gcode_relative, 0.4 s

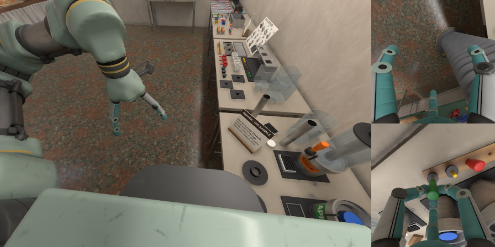R 95 -767 930, 2 4 -100, -49 87 3, 17, tips 0 -18 145, 14 9 146, -13 8 146. L 337 182 1222, 0 0 -100, 0 -100 0, 142, tips 0 82 147, 71 -41 147, -71 -41 147. Base. Camera 96 5 1526, 59 6 -81, 10 -100 0

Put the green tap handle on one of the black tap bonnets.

T1 G91 G1 X-0.1 Y1.3 Z-19.8 A0.0 B0.0 C0.0 S38.9
T2 G91 G1 X-0.2 Y0.3 Z0.0
